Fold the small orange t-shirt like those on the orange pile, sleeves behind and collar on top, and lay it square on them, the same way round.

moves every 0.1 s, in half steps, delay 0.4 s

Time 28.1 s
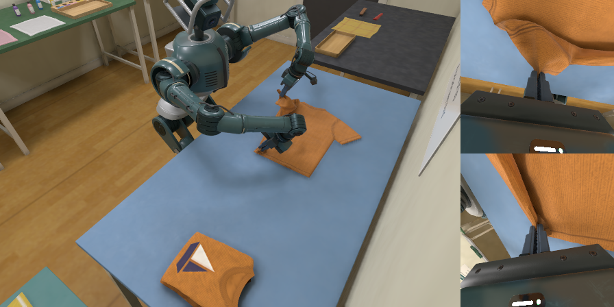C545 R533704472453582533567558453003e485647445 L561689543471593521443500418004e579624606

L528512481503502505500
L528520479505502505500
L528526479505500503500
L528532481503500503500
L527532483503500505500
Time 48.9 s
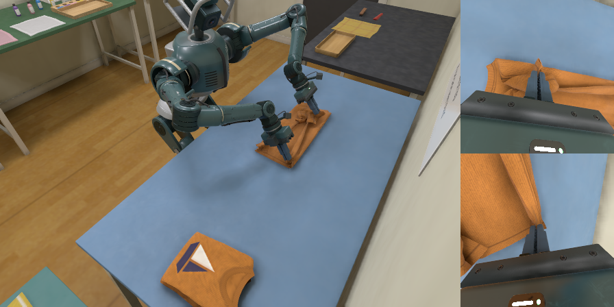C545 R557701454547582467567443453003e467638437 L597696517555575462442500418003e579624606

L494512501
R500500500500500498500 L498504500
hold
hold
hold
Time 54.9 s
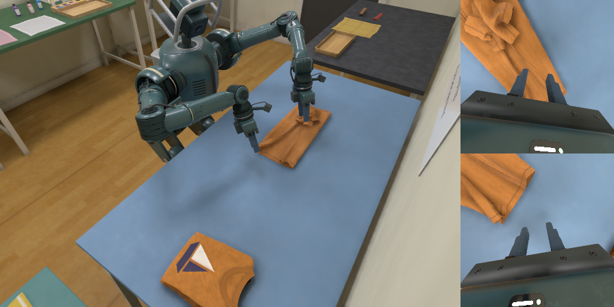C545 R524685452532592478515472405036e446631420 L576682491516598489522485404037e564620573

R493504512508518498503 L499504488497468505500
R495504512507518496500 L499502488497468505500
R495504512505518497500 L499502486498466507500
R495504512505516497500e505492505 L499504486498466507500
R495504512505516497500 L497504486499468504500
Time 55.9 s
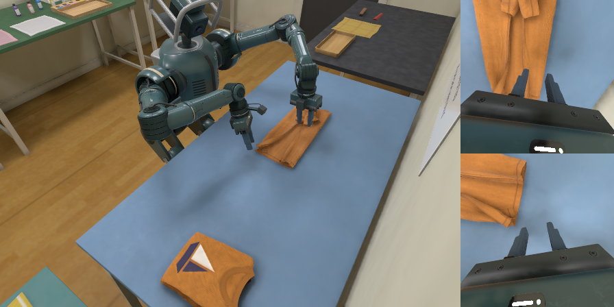C545 R520687458530593479479485403039e448630420 L575684485511599493577487437034e561620563

R499506513503512497500 L494504483499466504500
R501506514503512497500 L491506480499466504500
R501506514503510497500 L488506478499466504500
R504506516503510497500 L487506474499466504500
R504506517503512497500 L485506473499466504500
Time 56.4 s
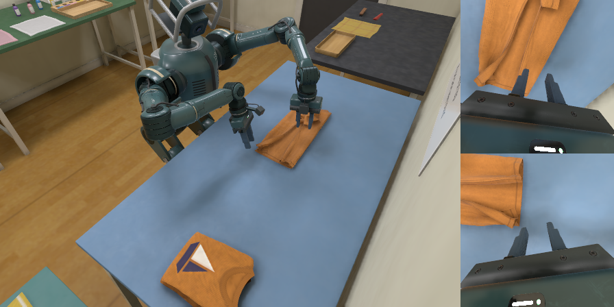C545 R520689461529593479466490406039e450631421 L574685481508600494593490465034e560620558

R504506517504512499500 L485508473499464504500e482500468
R504506517504510499500 L485508473499464504500
R506506517503508497500 L484508471499466502500
R506506517503508497500 L482510471499468502500
R506508515501508498500 L483510473500468502500
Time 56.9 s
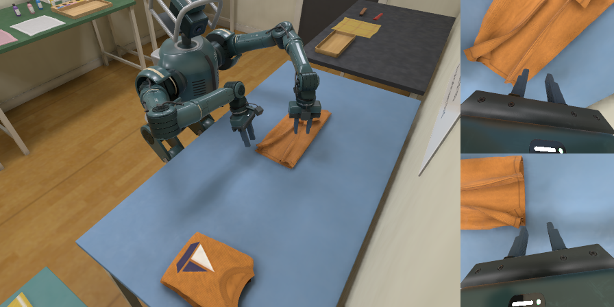C545 R521690466529593479456494410039e454631422 L571687474506600496600494498034e556622551

R507508513502506500500 L483512475501470504500
R507508513502504500500 L486512477499470502500
R507506513501504498500 L489510480500472502500
R507508511501504498500 L487512483500474502500
R506510507502504500500 L487514483500474502500
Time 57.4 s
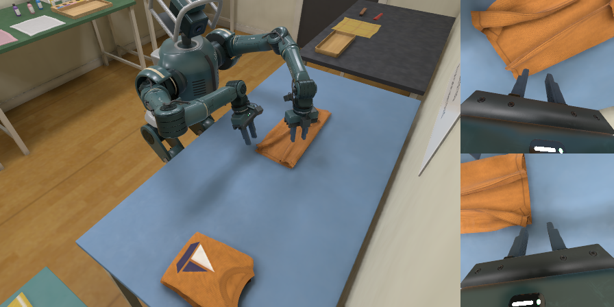C545 R522692470529593479449497414039e459631424 L567689467504600497596497527034e551624542

R508510506502504501500 L490512484500474502500
R508510508 L488514486500476502500
R508510506502502501500 L488516486500478502500
R509510504 L490516486500478502500
R509510504502502501500 L490518486500478502500
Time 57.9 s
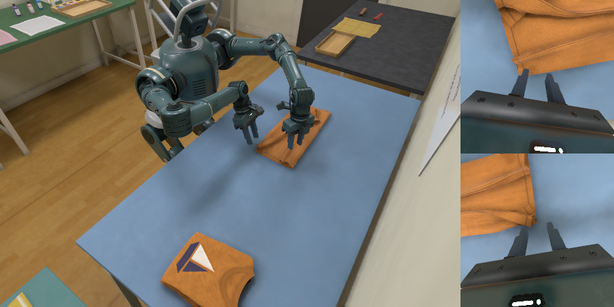C545 R524694472529593479446498416039e462632425 L563692461502600498586499551034e547627536

R509510504502502501500 L491520488500478500500
R509512502502502501500 L491520490500480500500
R511512501502502501500 L491518490500480502500e496522491
R513512501500502502500 L492520492500480502500
R510512499500500502500 L492520492500484500500
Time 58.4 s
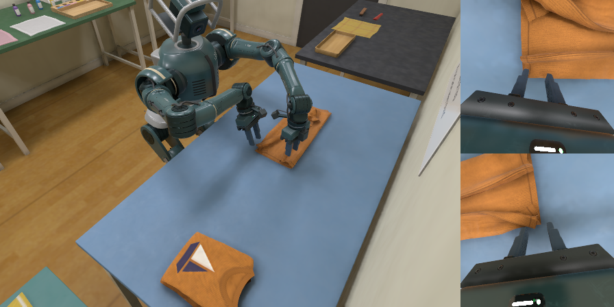C545 R527697474527594481444500417039e466634426 L560697457501600500571500570034e544631531

R506506500500500502500 L495512495500490500500
R502502500 L498504499
hold
hold
hold
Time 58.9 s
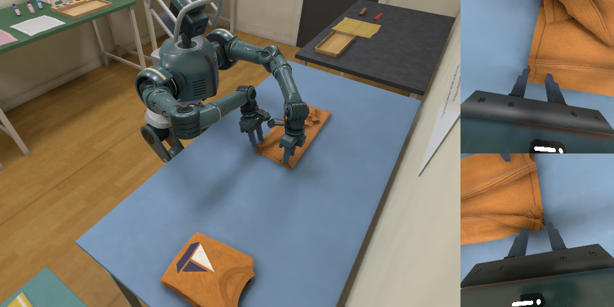C545 R529700474525595482443500418039e468636427 L557702455500600500558500581034e543636528

hold
hold
L500500498
hold
L500500500
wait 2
R507502504502500500500 L502502501
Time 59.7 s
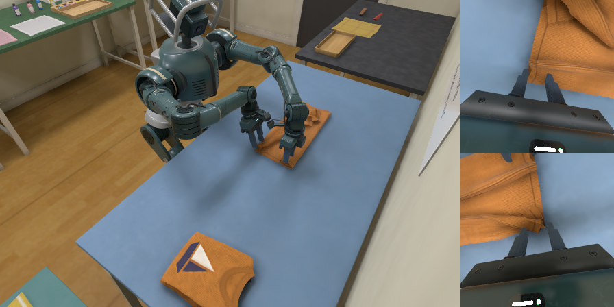C545 R529700474525595482443500418039e469636427 L557702455500600500557500582034e542636528

R516506506e512500507 L505504505
R520508507e517496512 L508508506
R518508508e517498512 L508506506
Re510504506 L503504505
R502502501
R500500500500500500497
R500500500500500500509
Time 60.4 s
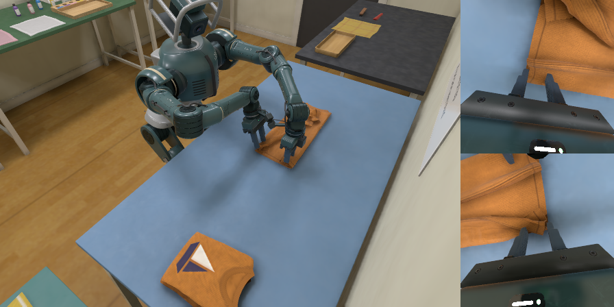C545 R532701476525595483443500418039e471636429 L559703456500600500557500582034e543637528

hold
hold
hold
hold
L500502500
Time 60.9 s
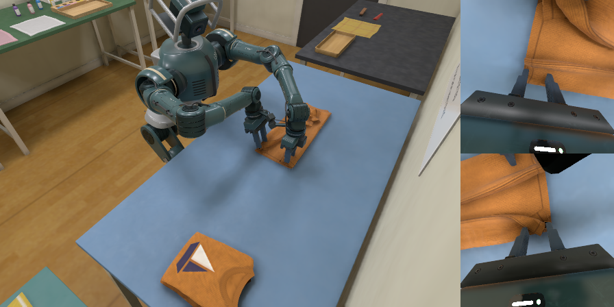C545 R534702476525595483443500418036e472636429 L559704456500600500557500582034e544636529

R502504500 L500506500
L500508500
R502506500 L500508500
R502506500 L500508500
R501506498 L500508500
R501506498 L500508498
R500506500 L498508500
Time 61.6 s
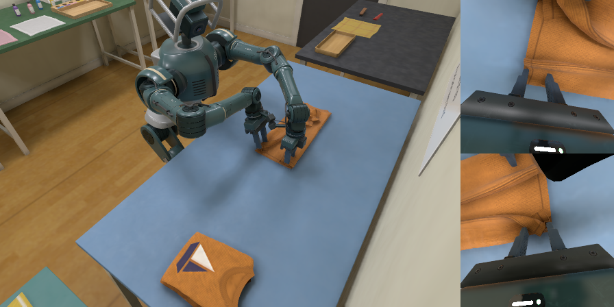C545 R534703476525595483443500418038e472636429 L559705456500600500557500582034e544637529

R500506500 L500508500
R502506500 L500506500
R502506500 L500506500
R502504500 L500508500
R502504500
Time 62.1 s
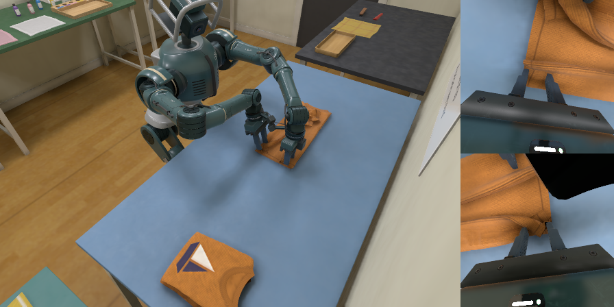C545 R534704476525595483443500418038e472637429 L559707456500600500557500582034e544638529

R501506498 L500506500
R501506498
L500508500
R502502500
R502504500
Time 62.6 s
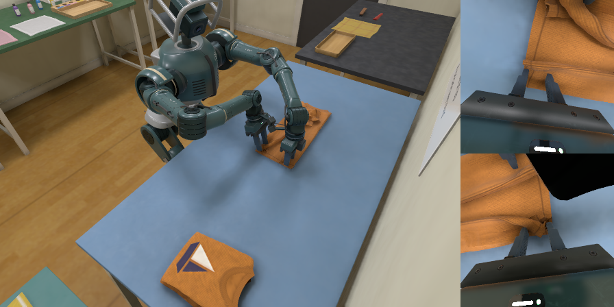C545 R534705476525595483443500418038e473638429 L559708456500600500557500582034e544639528

hold
hold
hold
R501504498
hold
R501504498
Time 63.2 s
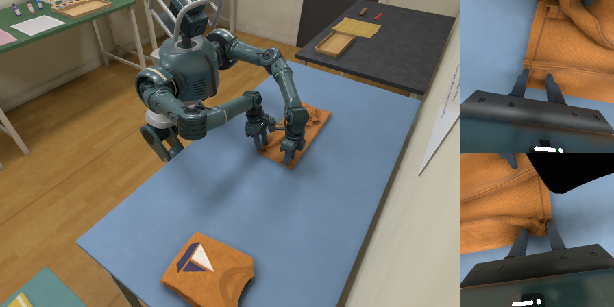C545 R535707475525595483443500418038e473639429 L559708456500600500557500582034e544639528

R501506498
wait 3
R500508498
L500510500
hold
L500508500
hold
R502508500500500502493 L500508502500500500493
R502508501 L503508503
R503506505498500500490 L503508505502500500490
R503508505498502500493 L505508505
R503508505500500502490 L506508507500502500492
R503508505500500502500 L506510507
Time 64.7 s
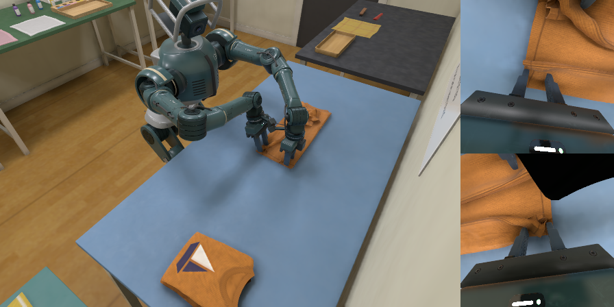C545 R535707475526595483443501418033e473639429 L559708456500600499557501582029e544639529

R505508505500500502494 L504508507502500500494
R505508505 L504508507
R503508505500500502495 L506510507502500501496
R504508507 L506510507
R503508505 L506508507500500500500
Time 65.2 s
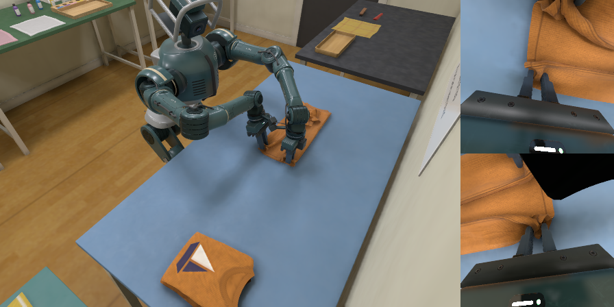C545 R536707477526595482442501418014e474639430 L560708457500600499558501582013e546638530

R503508505
L503510503
hold
hold
hold
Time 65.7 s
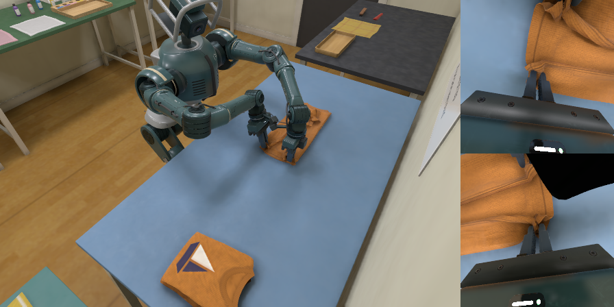C545 R537707478525595482442500418009e476639431 L561708459500600499557501582006e547637531

L502508501
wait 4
L500508502504500499500
R500506502 L500506502
R500504502 L500504502
R500500500 L500500500
R500494498498500500500 L500494498499500502500
R497484497496500501500 L497484497
R495476497497498503500 L497474497497500503500
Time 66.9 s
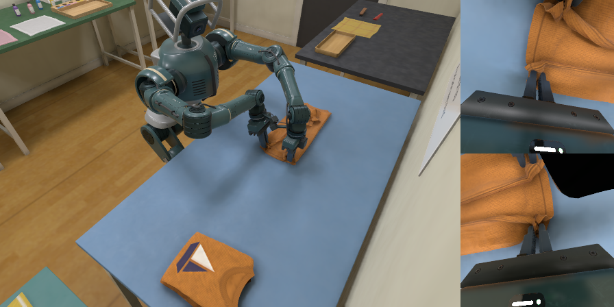C545 R537707478525595482442500418009e476639432 L561708459500600501557499582006e546637531

R495472495497500503500 L496470493495500503500
R494470493497500503500 L496468493495500503495
R494470493495500503500 L494468493495500503500
R494470493495500503500 L494468493
R494472493495500505500 L496470493497500503500
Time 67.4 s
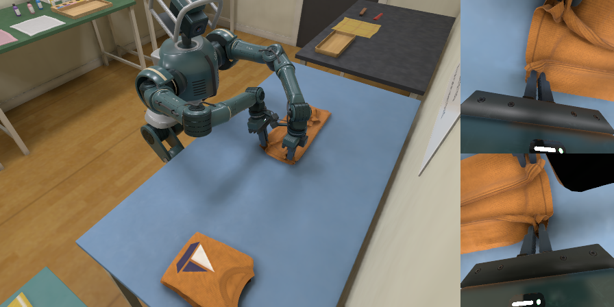C545 R537703478524595481443498418008e476637432 L560704459499600499557501582005e547636532

R496474491 L494474491495502503500
R496474493497500503500 L494474493495500503500
R494474493495500503500 L494472493495500503500
R494474493495500503500 L496472493
R494474491495500503500 L496472493497500503500
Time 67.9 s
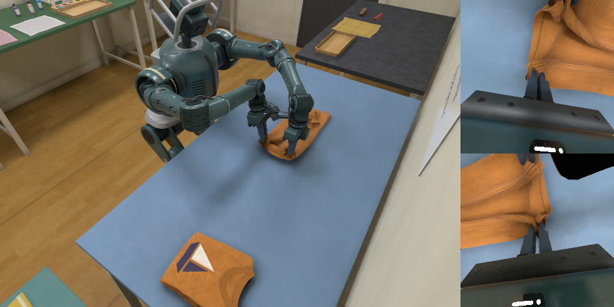C545 R535695476521595477443493418008e475632432 L559696456496600495557506582004e546632532

R494474491 L494472491495500503500
R494474493496500501500 L494472493495500503500
R494472491495500503500 L494472491495500503500
R494472491495500503500 L494470491495500503500
R494472491495500503500 L494470491495500503500
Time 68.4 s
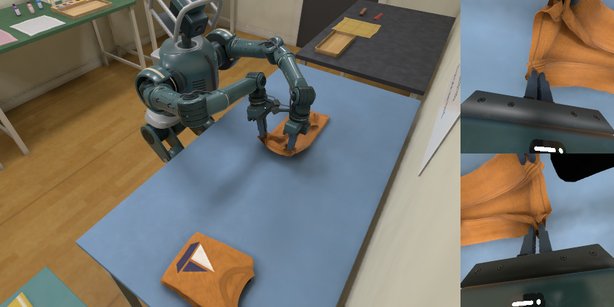C545 R534688474518594473443487419008e474628433 L558688454493599491557511581004e546630533

R493472489495500503500 L494472491495500503500
R493472489495500503500 L494472491497500503500
R494472491495500503500 L494470491497500503500
R493472489494500501500 L493468489495500503500
R493470489494500501500e491480504 L493470489495500503500
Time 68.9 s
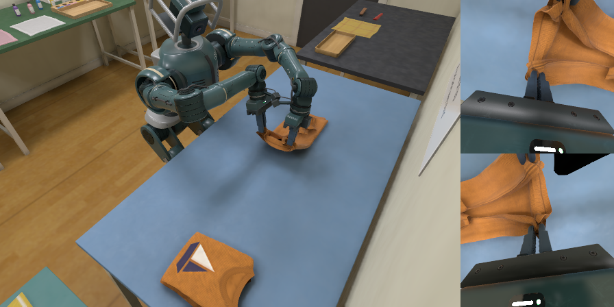C545 R532681472516594469444483419008e472624434 L556680452490599486557517581004e545627533

R491472490495500503500e491478506 L494470491495500505500
R494474491495500503500 L494472491495500505500
R497484495 L494482493
hold
R500498498
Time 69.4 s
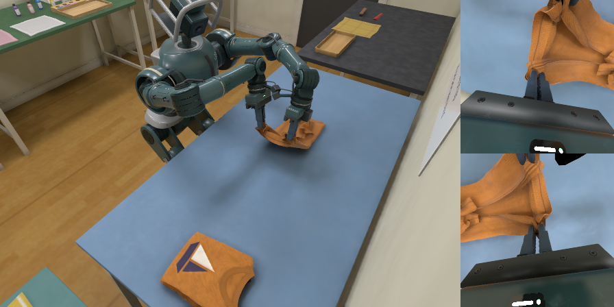C545 R530674469514592464444478420008e470620435 L555673450488598482556522580004e543625532

hold
R500500500
hold
hold
R500500502 L503500503
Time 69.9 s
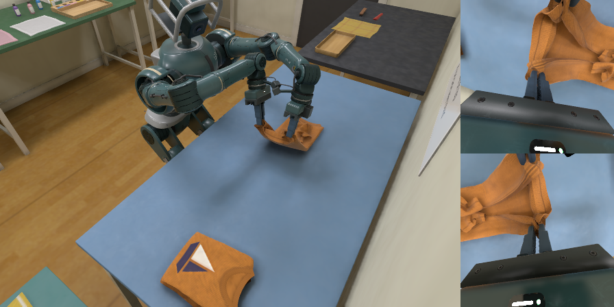C545 R529669467513592462445475421008e469617435 L553668448485597480555525579004e541625531

R509500512498500500500 L512500514496500501500
R518502522 L520500524494500501500
R524502529 L526500531492500502500
R524502529 L526500531495500503500
R521504528 L524500531497500503500
R521504528 L524502531497502503500
R524504529 L526502531497502503500
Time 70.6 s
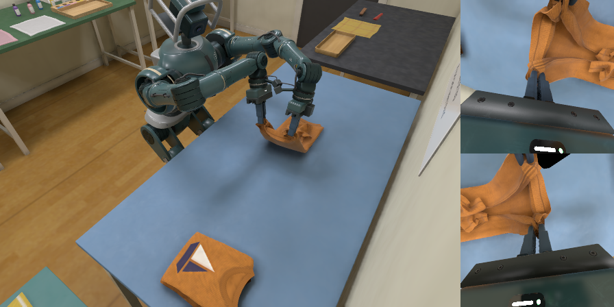C545 R530669469513591461445474421008e472617437 L555668450485596478555526579004e546623536

R524504529 L526502531497500503500
R524504529 L526502531497500503500
R524506529 L526502531497500503500e518496537
R524506529 L527504532497500503500
R524506531 L527506534497500503500
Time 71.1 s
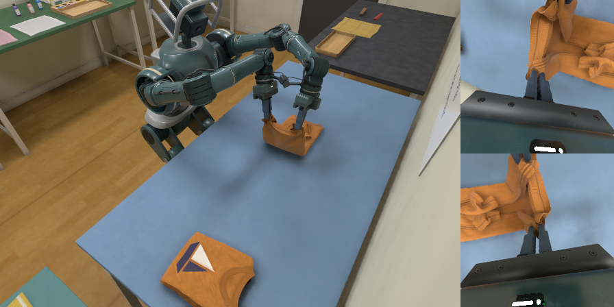C545 R537670478512591461445474421008e479617444 L563668460482595474555532577004e554622547

R525506533 L527508534497500503500
R524508531501500498500 L527508534497500503500
R524510531 L527510534497500503500
R524512531 L527512532497500503500
R524512529 L527514532494500501500
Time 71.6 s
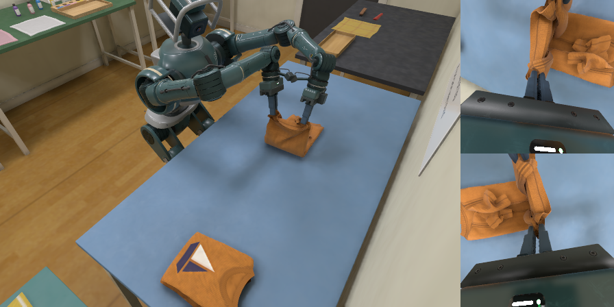C545 R543671485512591461445474421008e487618452 L569669468480594471554535576004e560622557

R524514529502500500500 L527514532494500501500
R524516529 L525516533497500503500
R524518529501500498500 L524520531497500503500
R524522529501500498500 L524524531497500503500
R522526530501500498500 L524528531497500503500
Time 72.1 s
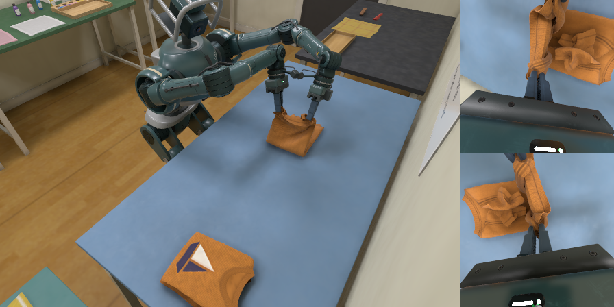C545 R551674494513591462445475421008e493620460 L577673478477592467553540575004e565625567

R521530528 L524530529497500503500
R521532526504500499500 L523532527497500503500
R518530522 L520532524497500503500
R515528519501500498500 L517532520497500503500
R513526519501500498500 L515530519496500501500
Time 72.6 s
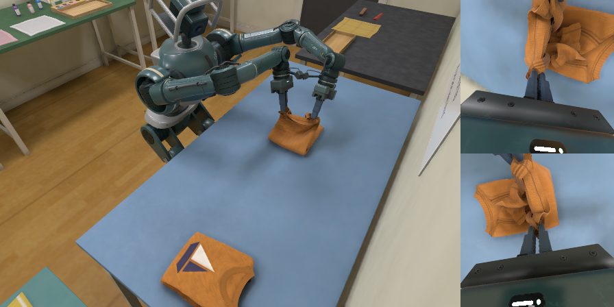C545 R557680502514592463444477421008e498624468 L584678487475590464552544573004e568629576

R512526516501500498500 L513528517
R512526514 L510528516498500500500
R512524514502500500500 L512526514499500502500e502508508
R510524514 L511526512499500502500
R509524512501500498500 L509526510
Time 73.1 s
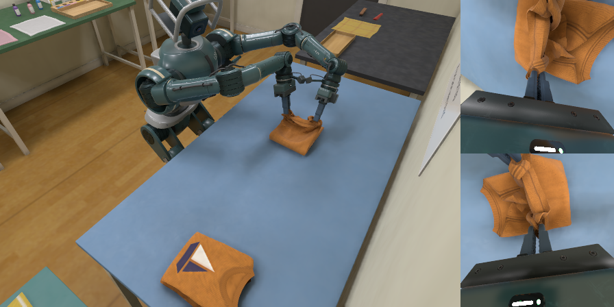C545 R561687508515592465444479420008e502629474 L589686492473588461551547572004e570635582

R507524511 L509528510498500500500
R506524509502500500500 L508526508
R506524507502500500500 L506526507498500500500
R503522505 L503526505
R501514504501500498500 L500516502
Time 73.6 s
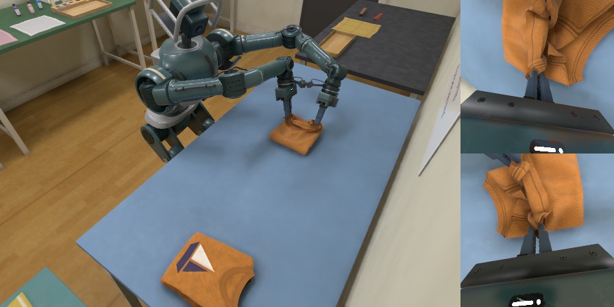C545 R565695512516593466443481420008e504634477 L592695497472587460550549571004e571638584

hold
hold
L500500500
hold
hold
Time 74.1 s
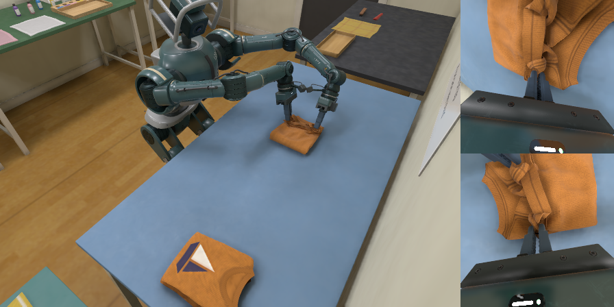C545 R566700514517593467443482420008e505637479 L593701498472587459550550571004e572642585

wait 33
R500498500500500502505 L500498500500500502510
R500496500500498502510 L500496500
L500496500
R500496500500500500506 L500496500500498500507
R502496500503500497500 L502494501505498497500
R503496503509500494504 L503494505511500493505
R503496503513500493500 L503494505514500490500
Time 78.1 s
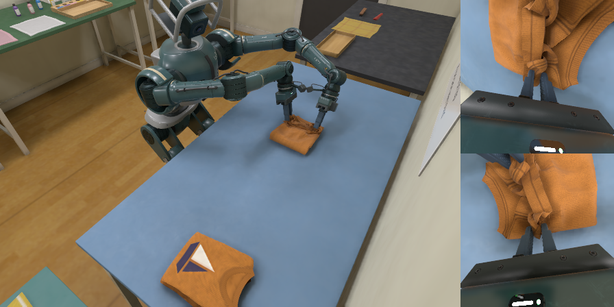C545 R566700514517593468444482419018e505637479 L593701498471587459550550571014e572642585

R504496507513500493500 L506494509516500488500
R506498509510500491500 L509496510516500488500
R509498512509500494500 L509498512514500490503
R512498516509500494500 L510500516515500492500
R513500517509500494500 L513498517512500491500
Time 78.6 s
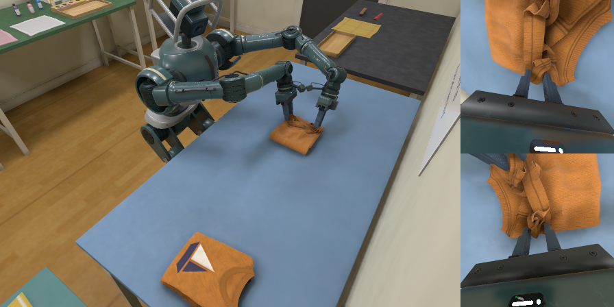C545 R566699515521594474443490418028e504636475 L594699499476591466552541575026e571639584

R513500517509500494500 L513496517512500491500
R513498517507500496503 L511498518513500493500
R510496514505500497500 L509498512511500493500
R504496509 L506498509509500494503
R501494504 L503494503507500494500
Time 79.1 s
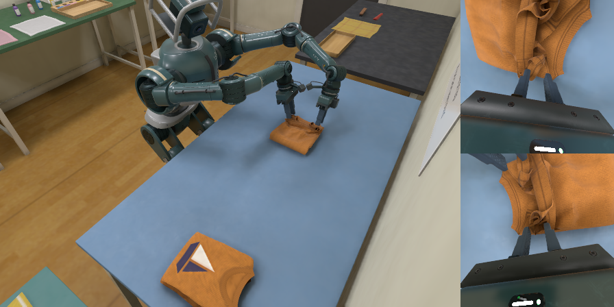C545 R569699519527595482443501418028e504637473 L597698503485596478555526579029e570634581

R499490502 L500490500507500496500
R497484503 L500484500505500497500
R494480501500500498500 L500478500505500497500
R494474501 L498474499505500497500
R492470502500500498503 L497472497505500497503
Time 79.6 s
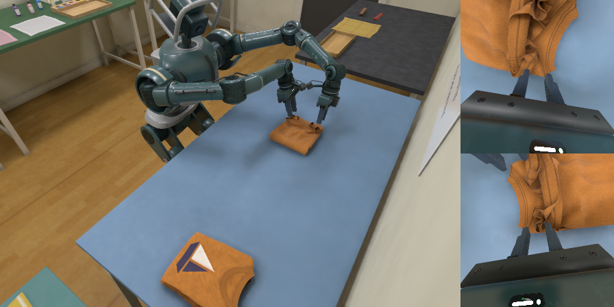C545 R571697521529595485443505418031e504637475 L598697506491599487556516581032e569632579

R490468501 L497468495503500497500
R490470501 L497468495
R494480500 L497480497
hold
R500500500
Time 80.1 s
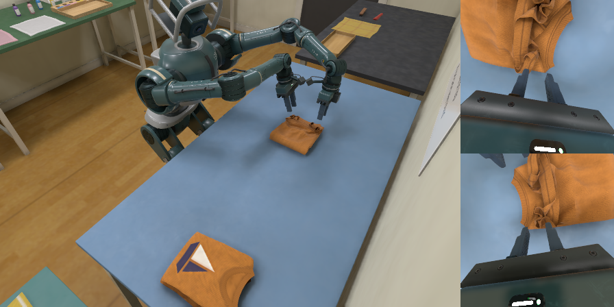C545 R569691522530594485443505418034e503634474 L598691506494599492557510582035e568628577

hold
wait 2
R487500483503502495497 L500498500502490500503
R475500467508502492495 L500496500502480500506
R469500460513500493500 L498494499500476502500
R472500462513500495500 L496496499500474502505e496488499
